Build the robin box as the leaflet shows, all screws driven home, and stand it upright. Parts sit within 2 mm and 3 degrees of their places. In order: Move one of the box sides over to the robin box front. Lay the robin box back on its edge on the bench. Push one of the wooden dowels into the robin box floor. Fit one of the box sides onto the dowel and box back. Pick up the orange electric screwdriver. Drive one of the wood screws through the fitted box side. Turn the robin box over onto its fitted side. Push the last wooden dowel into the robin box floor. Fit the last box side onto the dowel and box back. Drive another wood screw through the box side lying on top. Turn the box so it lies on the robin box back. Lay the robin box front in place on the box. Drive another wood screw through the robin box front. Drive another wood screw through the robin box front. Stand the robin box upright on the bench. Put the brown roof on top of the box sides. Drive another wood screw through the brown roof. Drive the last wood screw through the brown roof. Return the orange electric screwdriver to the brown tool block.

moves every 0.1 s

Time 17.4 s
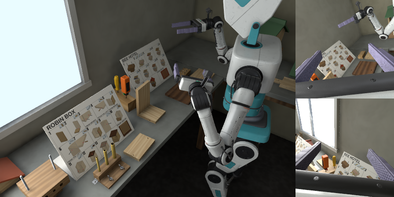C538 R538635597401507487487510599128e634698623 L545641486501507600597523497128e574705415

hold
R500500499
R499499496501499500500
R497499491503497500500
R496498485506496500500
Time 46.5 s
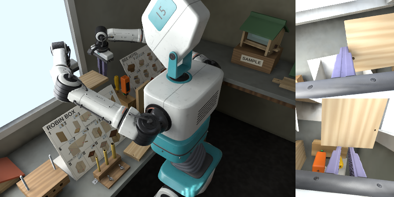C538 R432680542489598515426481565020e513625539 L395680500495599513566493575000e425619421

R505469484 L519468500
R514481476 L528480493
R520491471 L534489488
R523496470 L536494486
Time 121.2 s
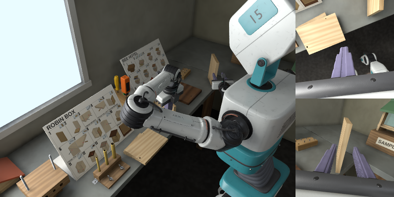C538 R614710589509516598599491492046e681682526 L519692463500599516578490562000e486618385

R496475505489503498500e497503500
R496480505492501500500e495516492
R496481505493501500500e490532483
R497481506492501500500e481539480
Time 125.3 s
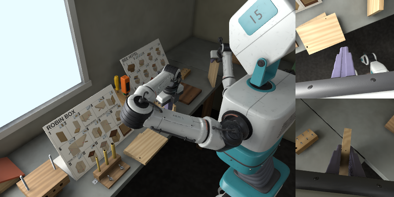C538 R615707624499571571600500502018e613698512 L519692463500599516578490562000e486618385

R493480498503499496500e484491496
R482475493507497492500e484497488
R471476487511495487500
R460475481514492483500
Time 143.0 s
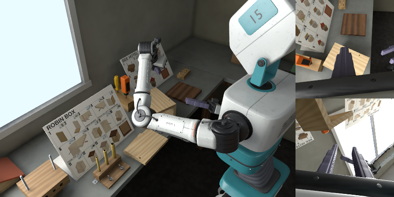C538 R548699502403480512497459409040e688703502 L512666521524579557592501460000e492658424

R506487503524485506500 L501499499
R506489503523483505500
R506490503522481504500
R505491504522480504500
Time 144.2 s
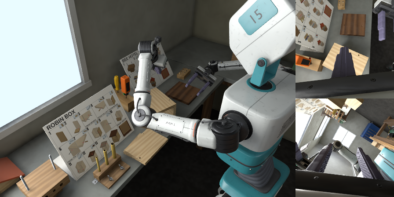C538 R557690513443511419578539451067e663664539 L512666521525579556592500460000e492658424

R510499519521481493500
R510499521521482492500
R511499523522483491500
R513498526524485491500
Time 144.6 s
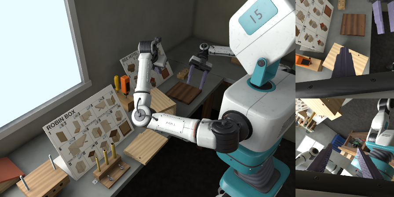C538 R562689523471545416592537488067e647653542 L512666521525579556592500460000e492658424

R514499529525487491500
R515499531526488491500e481467497
R517498534526491491500
R519497537527494492500
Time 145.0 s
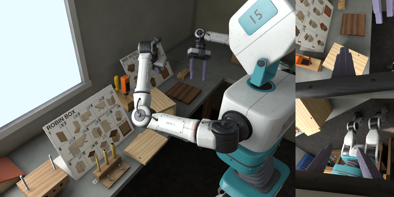C538 R569688537493577437596522516067e639639542 L512666521525579556592500460000e492658424

R522496539529497493500
R524495542529500495500
R526494543528502497500
R527494541525505499500
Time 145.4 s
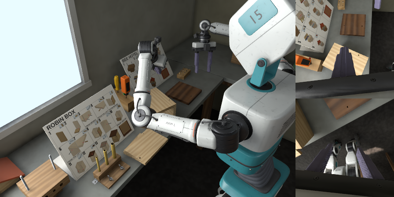C538 R580686555502597475597504522067e647629541 L512666521525579556591500460000e492658424

R525494535521506501500
R520495526515505501500
R512497516509504501500
R505499507
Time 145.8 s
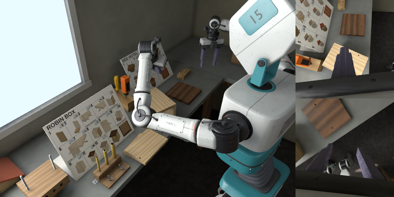C538 R589684567499600499599501515067e659627539 L512666521525579556591500460000e492658424

R501500501501500500500
hold
hold
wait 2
R501499499
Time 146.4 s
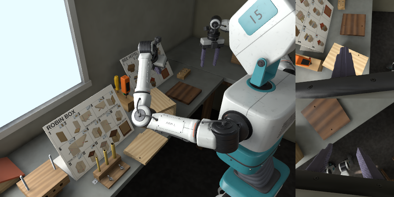C538 R590684567499600500599501515067e659627539 L512666521525579556592500460000e492658424

R502498498
hold
hold
hold
B501500501
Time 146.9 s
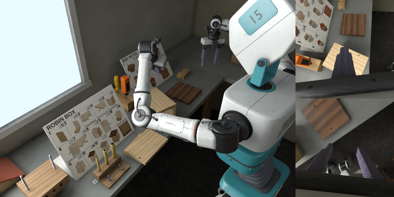C538 R590683567499600500599501515067e660627539 L512666521525579556592500460000e492658424

B505500509
B512500521
R498501500 L498501500 B519501534
R497501500 B526501546
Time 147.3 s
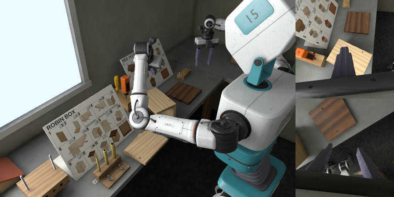C538 R578683569499600500598501521067e649627545 L503665518521579558594500465000e488658420

L498501499 B531501555
B535502563
R499500500 B539503569
B541503572
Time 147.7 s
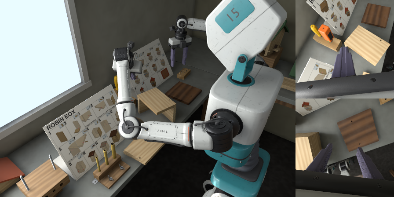C538 R538683570499600500592501539067e612627561 L473666506510579561599500484000e478659406

B541503573
R500500500 L500500500 B539503571
B537502567
B534502561
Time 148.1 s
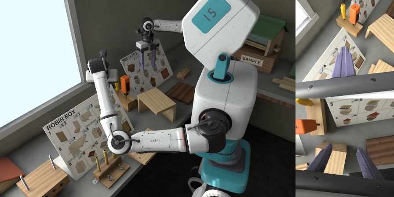C538 R492683562500600500581500559067e566627569 L443666485496579562600500506000e471659389

B529501553
B523501542
R502499501 B517501530
L502499501 B510500518
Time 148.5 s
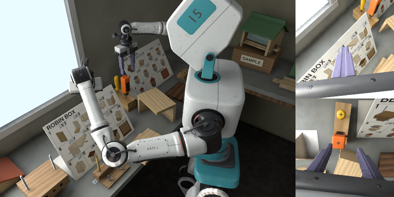C538 R465683552500600500572500569067e538627569 L428666469488579561598500519000e468659378

hold
R502500501 L501499502
hold
hold
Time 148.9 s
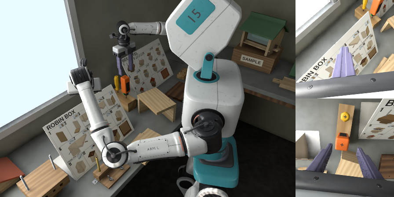C538 R464683551499600500572501570067e537627569 L427665469487579560598500520000e468658378

hold
hold
L501500500
hold
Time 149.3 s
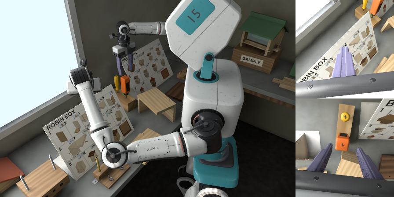C538 R464683551499600500572501570067e537627569 L427666468487579560598500520000e468658378

hold
R498510498
R496521497
R496529498
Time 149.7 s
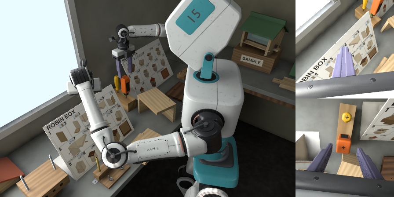C538 R463689550499600500572501570067e536628569 L427666468487579560598500521000e468658378

R497534498500500499500
R499539499
R499542500
R500537500
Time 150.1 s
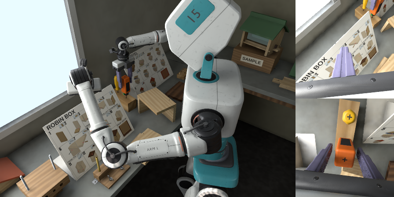C538 R462707550501600500572500570067e534635570 L427666468487579560598500521000e468658378

R500529500
R500523500
R500518500
R500511500
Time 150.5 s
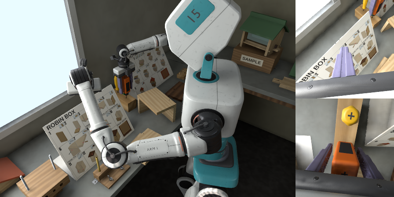C538 R462716550500600500572500570067e534639570 L427666468487579560598500521000e468658378

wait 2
R500499500500500500460
R500499500500500500460
R500500500500500500460
hold
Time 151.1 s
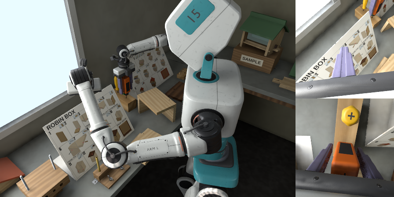C538 R462717550500600500572500570055e534639570 L427666468487579560598500521000e468658378

R500500500500500500460
R501500500500500500490
R501500500500500500490
R500500500500500500490
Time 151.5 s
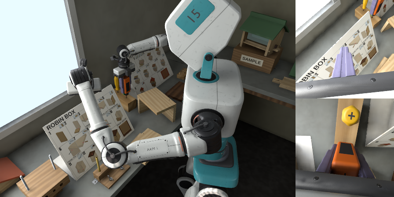C538 R462717550500600500572501570042e534640570 L427666468487579560598500521000e468658378

hold
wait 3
R500490500
R501478500e500489499
R500467500e500484498
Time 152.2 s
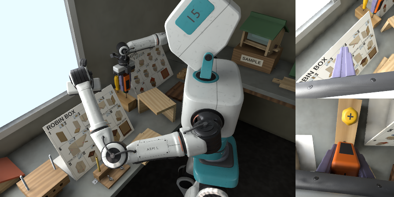C538 R462711550500600499572501570042e534637570 L427666468487579560598500520000e468658378

R501460501
R506457505500499500500
R513458512
R525465522500499499500
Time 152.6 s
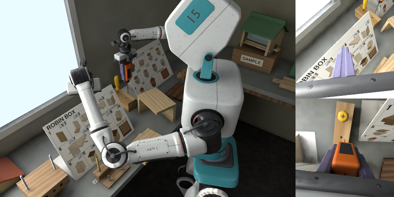C538 R466693554500600500571501571042e538631571 L427666468487579560598500520000e467658378

R536473531500498499500
R542482536499497499500
R544489537
R544495537500498499500
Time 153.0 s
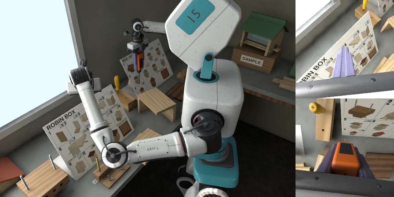C538 R485686569500600499569501573042e556633577 L427666468487579560598500520000e468658378

R544499538500498499500
R544504538500498499500
R543507538
R543509538500499499500
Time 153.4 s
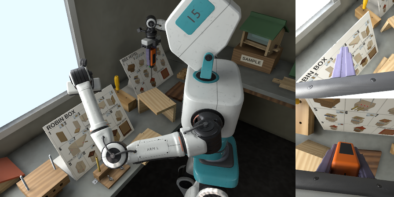C538 R505688586501600498567501575042e574641580 L427666468487579560598500520000e468659378

R543510537500498499500
R542512537
R542514537501499499500
R542514537
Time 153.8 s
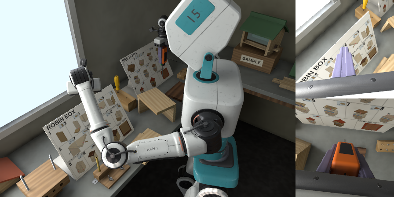C538 R525694602502600498565500576042e589648578 L427666468487579560598500520000e468659378

R541514537500499500500e522515493
R541513538500498500500e519515493
R541513538
R541511539502499500500
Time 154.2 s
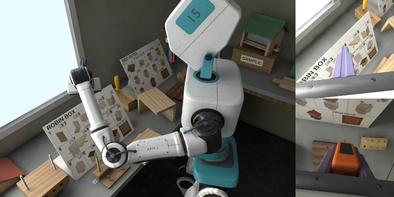C538 R544701619501600498563501577042e598654575 L427666468487579560598500520000e468658378

R541508540
R539503540501499500500
R536498538501499500500
R527493531502499500500
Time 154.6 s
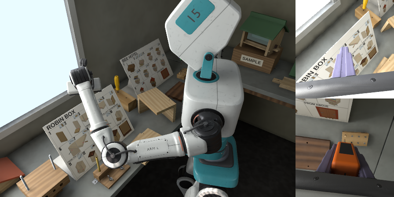C538 R561702636500600499562501578042e600653574 L427666469487579560598500520000e468658377

R517491521
R507493511
hold
R499498500501500500500
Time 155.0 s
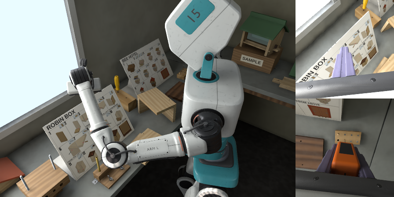C538 R564700640501600500562500579042e598651575 L427666468487579560598500521000e468658377

hold
hold
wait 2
R499498500
R499498500
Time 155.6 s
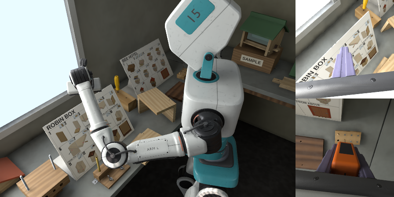C538 R564700640500600500562500578042e598652575 L427666468487579560598500521000e468658378

hold
hold
R496508502e496503501
R494516504
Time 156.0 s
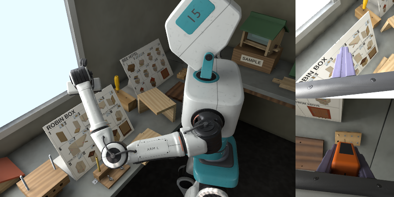C538 R563703640500600500562500578042e597652575 L427666468487579560598500520000e468658378

R495516504
R498512502
R499506500500500500500
hold
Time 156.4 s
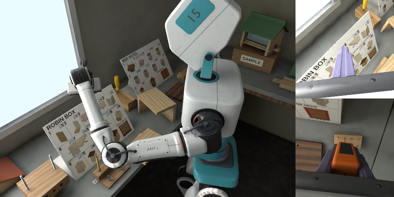C538 R562708641501600500562500578042e596652576 L427666468487579560598500520000e468658378

hold
R500498500
hold
R500499500
R500500500
R500502500
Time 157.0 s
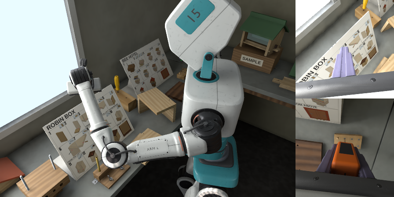C538 R562708641501600500562500578042e596652576 L427666468487579560598500521000e468658377

R500503500
R500504500
R500505500
hold
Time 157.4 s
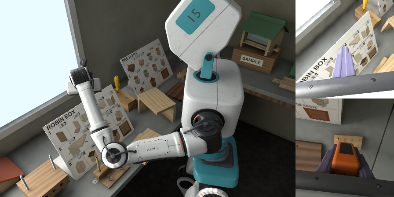C538 R562709641500600500562499579042e596652576 L427666468487579560598500521000e468658377

R501503500
hold
hold
hold
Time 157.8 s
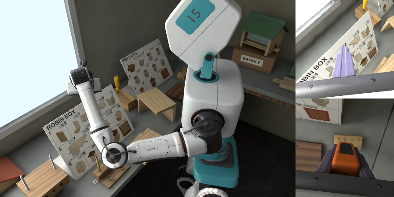C538 R562709641500600500562500579042e596652576 L427666468487579560598500521000e468658377

hold
R501501500
R501498500
R501494500
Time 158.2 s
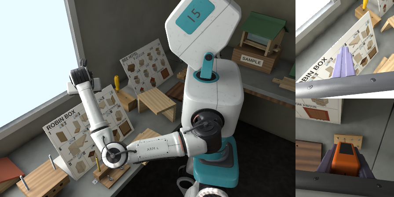C538 R562708641501600500562500578042e596652576 L427666469487579560598500521000e468658377

R500488500
R499481500
R500478499
R501478499
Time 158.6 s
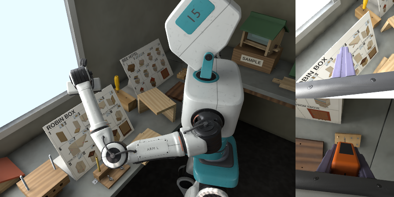C538 R562701641500600500562500578042e595651576 L427666468487579560598500521000e468658378

R502479498
R504483496
R506489495
R506494496
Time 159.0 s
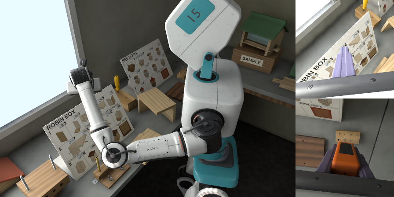C538 R564694640500600500562499578042e596651576 L427666468487579560598500520000e468658378

hold
hold
hold
R494498487500500501500
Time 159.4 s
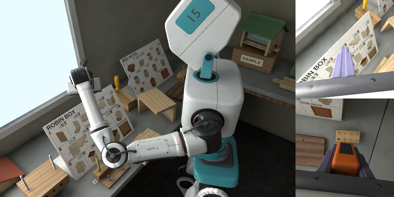C538 R564694639500600500562500578042e596651576 L427666469487579560598500521000e468658378

R487497473500499503500
R481495460501499504500e525511489
R475493451501499505500e529501487
R471492447500499506500e526493488
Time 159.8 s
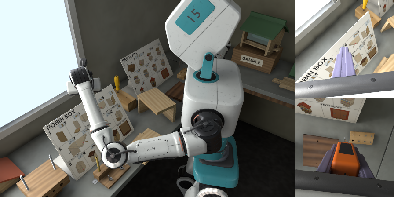C538 R554692621494600503561501580042e607654571 L427666468487579560598500520000e468658378

R468492447499498506500e521485490
R465492448499498506500e515481493
R463491449499498506500e506487497
R462490450499498506500e497496502
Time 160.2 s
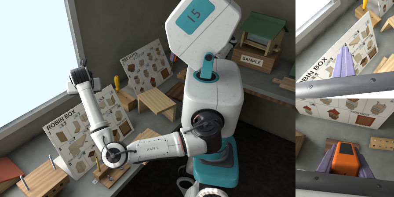C538 R538689598486599503558506581042e613648568 L427666468487579560598500520000e468658378

R461490451498498506500e490500506
R460490453498498505500e483499510
R459490454498498505500e477498512
R457489454498498505500
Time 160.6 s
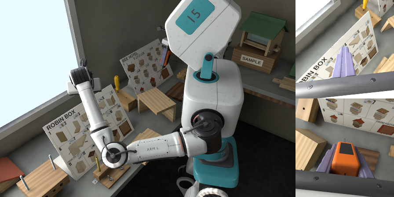C538 R520685578479598501555511583042e606647572 L427666468487579560598500521000e468658378

R457489455498497504500
R458490455498497503500
R457489456498497503500
R457489456498497502500
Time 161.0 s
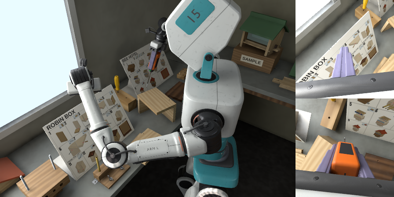C538 R501681559475597497550516585042e588645578 L427666468487579560598500521000e467658378

R458489456498497501500
R459489456498497500500e445490501
R461488455498496499500e444486496
R465487454499496497500
